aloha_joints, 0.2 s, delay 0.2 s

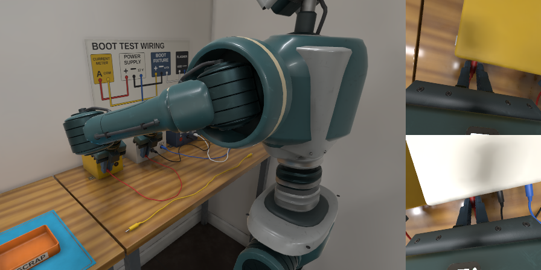R joints 52 -8 -47 43 17 -72 -140, 621 -3 869, 37 -3 -93, -2 -100 2, 11. L joints 67 25 -90 64 58 -57 -132, 623 171 869, 37 0 -93, -1 -100 -1, 15. Torso joints 492. Base. Camera -171 549 1359, 59 -71 -39, -75 -66 4
[1.178, 0.440, -1.571, 1.116, 1.016, -0.994, -2.303, 0.13, 0.911, -0.147, -0.826, 0.745, 0.288, -1.252, -2.438, 0.10, 0.492, 0.000, 0.000, 0.000]

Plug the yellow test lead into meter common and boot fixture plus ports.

[1.197, 0.449, -1.591, 1.138, 1.029, -1.003, -2.279, 0.30, 0.904, -0.137, -0.827, 0.786, 0.286, -1.290, -2.426, 0.29, 0.491, 0.000, 0.000, 0.000]
